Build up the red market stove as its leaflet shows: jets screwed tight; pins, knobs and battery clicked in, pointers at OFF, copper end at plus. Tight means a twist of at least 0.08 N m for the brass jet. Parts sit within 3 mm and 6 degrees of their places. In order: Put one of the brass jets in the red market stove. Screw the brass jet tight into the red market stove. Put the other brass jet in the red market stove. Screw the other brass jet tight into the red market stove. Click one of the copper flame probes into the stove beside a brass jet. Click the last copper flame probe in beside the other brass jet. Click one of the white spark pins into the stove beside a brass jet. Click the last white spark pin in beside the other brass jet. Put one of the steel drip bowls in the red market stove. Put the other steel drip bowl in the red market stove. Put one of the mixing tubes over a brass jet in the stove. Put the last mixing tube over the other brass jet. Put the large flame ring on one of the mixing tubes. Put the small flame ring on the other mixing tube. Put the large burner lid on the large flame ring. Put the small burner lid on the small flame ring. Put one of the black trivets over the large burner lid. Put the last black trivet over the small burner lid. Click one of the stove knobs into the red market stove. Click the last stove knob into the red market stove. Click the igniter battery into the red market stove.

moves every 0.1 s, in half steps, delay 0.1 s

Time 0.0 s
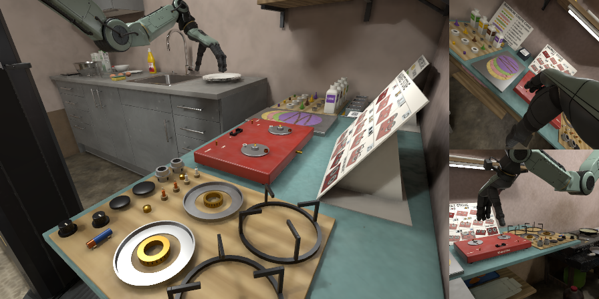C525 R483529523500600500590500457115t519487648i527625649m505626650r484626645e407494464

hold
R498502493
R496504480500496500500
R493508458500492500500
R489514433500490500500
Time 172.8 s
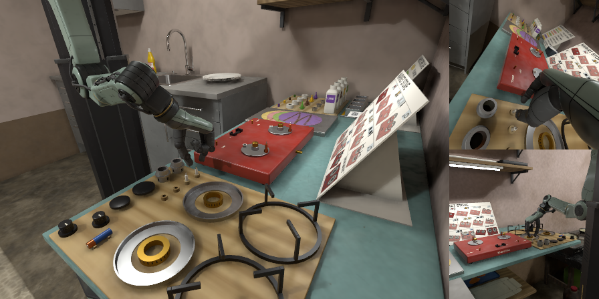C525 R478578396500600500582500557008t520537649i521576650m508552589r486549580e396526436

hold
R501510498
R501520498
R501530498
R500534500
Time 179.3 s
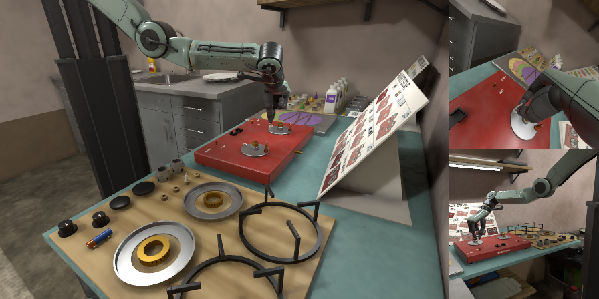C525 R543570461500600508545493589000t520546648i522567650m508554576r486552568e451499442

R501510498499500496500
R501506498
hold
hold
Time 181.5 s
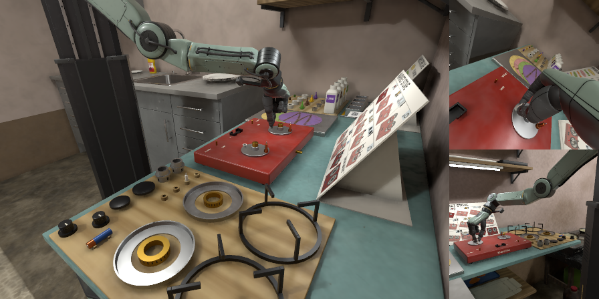C525 R543574461503600507545492589000t520546648i522567650m508554576r486552568e450500442

hold
R498506499
R498502499
R500498500
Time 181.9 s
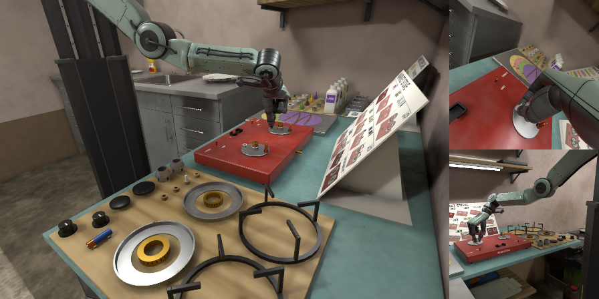C525 R543574461503600507545492589000t520546648i522567650m508554576r486552568e450500442

R500496500
R500496500
R500496500
hold
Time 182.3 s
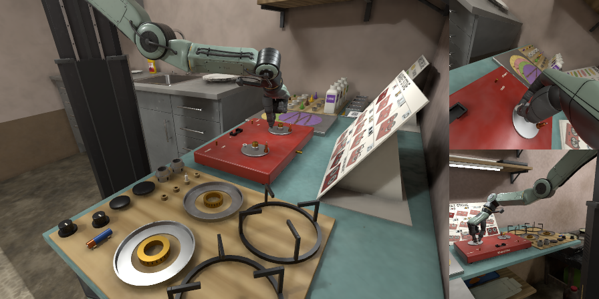C525 R543574461503600507545493589000t520546648i522567650m508554576r486552568e450500442

hold
hold
Rt501506498i501494498
Rt499500500i500499500
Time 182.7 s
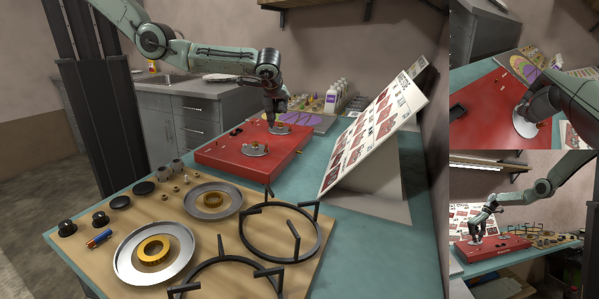C525 R543574461503600507545493589000t520546648i522567650m508554576r486552568e450500442

Rt500499500i500501500
hold
Rt500499500i500501500
Ri500501500
Rt500495500i499505500m500500501r500500501
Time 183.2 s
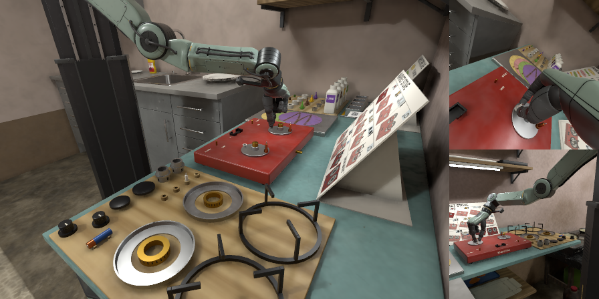C525 R543573461503600507545493589000t519543649i522569650m508554576r486552568e450500442

Rt500494500i499507500m500500502r500498505
Rt500494500i499506500m500499508r500499506
Rm500499505r500499506
Rm500499509r500499506
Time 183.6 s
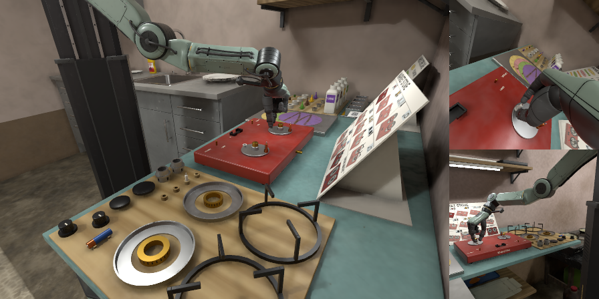C525 R543573461503600507545493589007t519538649i521575650m508553581r486550573e450500442

Rm500500506r500499505
Rm500500506r500499504
hold
Rm500500502
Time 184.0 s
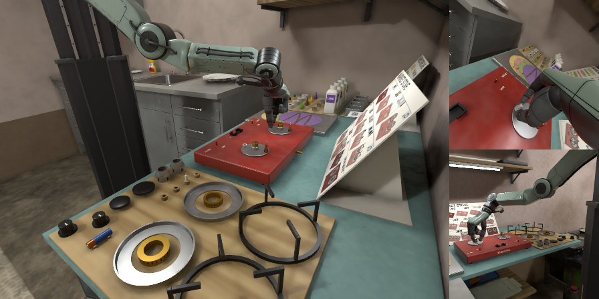C525 R543573461503600507545493589008t519537649i521576650m508552588r486549579e450500442

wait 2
R498488499r500500501
R498474499
R495458496
R487450487
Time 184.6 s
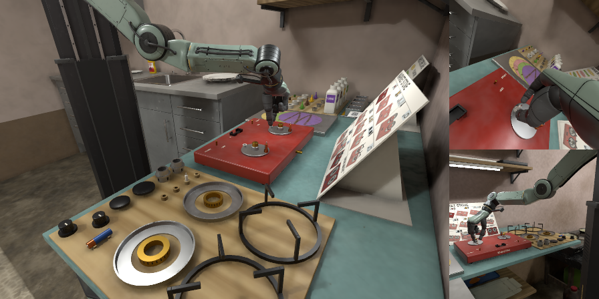C525 R543571461503600507545493589008t519537649i521576650m508552589r486549580e449501442

R472464471499504502500
R455484453499506502500
R439502437499506502500
R430510427499508502500
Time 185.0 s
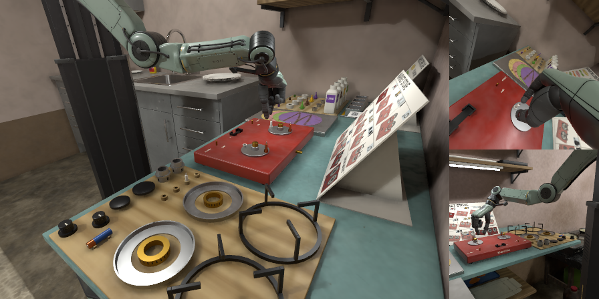C525 R537563455503600506547493588008t519537649i521576650m508552589r486549580e442507440

R425512424497510503500
R425512422497508503500
R425514422499508504500
R427514424499510504500
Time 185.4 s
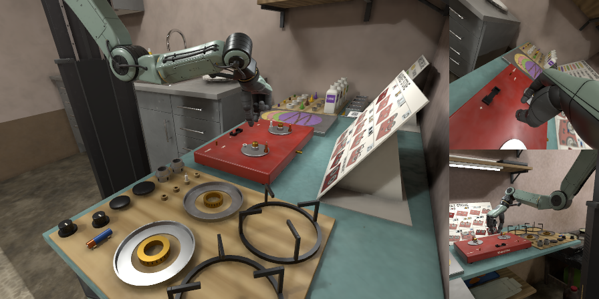C525 R522565439503600504553495585008t519537649i521576650m508552589r486549580e428516437

R427516424497510503500
R425516422497508503500
R425518422499508502500
R427518424499508502500
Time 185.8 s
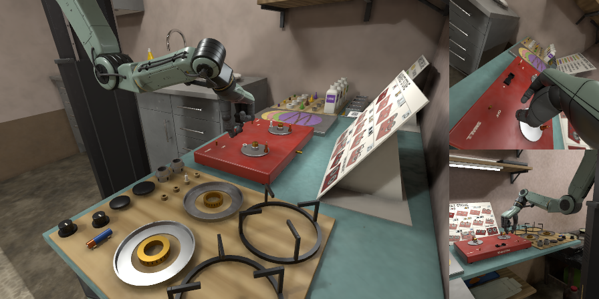C525 R505568422502600503559496581008t519537649i521576650m508552589r486549580e416521434

R427520424497508503500
R427518422497508503500
R427520422497508503500
R428522425497510503500
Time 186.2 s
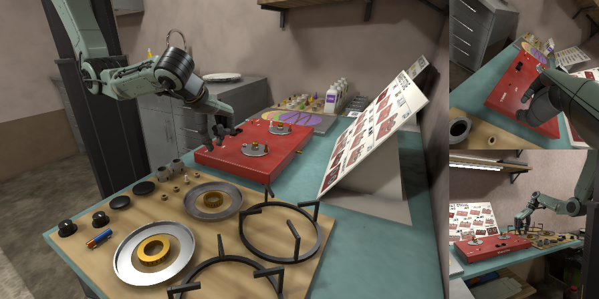C525 R489572405502600502564497577008t519537649i521576650m508552589r486549580e407523432

R434524433499508504500
R444522443499506504500
R462514457497504503500
R477510475
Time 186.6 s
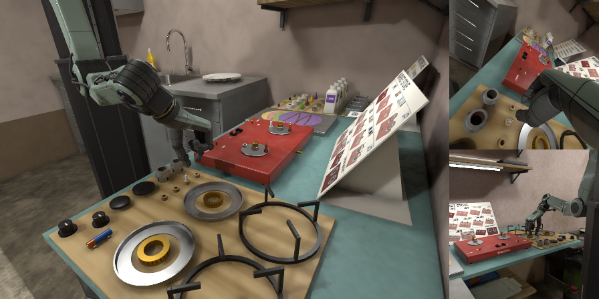C525 R475576391501600501568499573008t519537649i521576650m508552589r486549580e401524429

R489504488499502502500
hold
R500500500
hold
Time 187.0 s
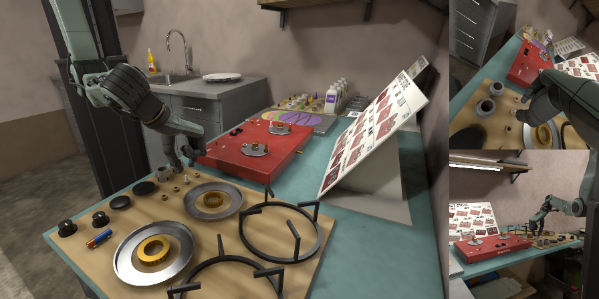C525 R472577387500600501569500572008t519537649i521576650m508552589r486549580e400524428

hold
hold
R500510500
R500522500498500499500
R500532500
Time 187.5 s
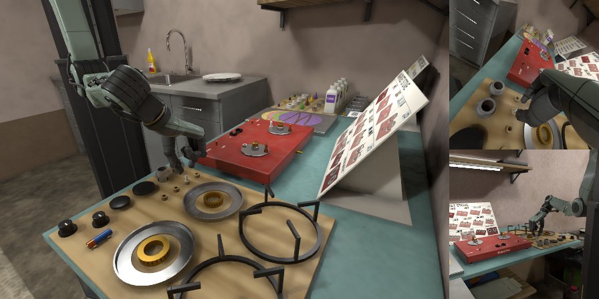C525 R472578387500600500569500572008t519537649i521576650m508552589r486549580e400524428

R500534500
R500526500
R498514499
R498506499
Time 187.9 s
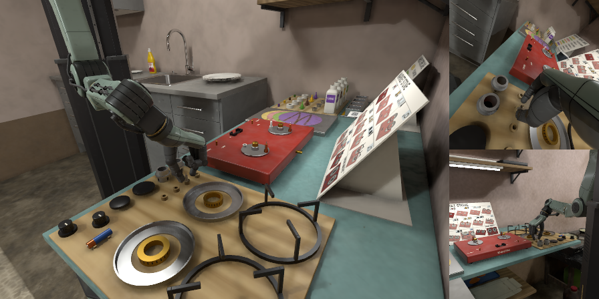C525 R472585387500600500569500572008t519537649i521576650m508552589r486549580e400524428

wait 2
Rt500501500i500499500
Rt500505500i500495500
hold
Rt500504500i501495500
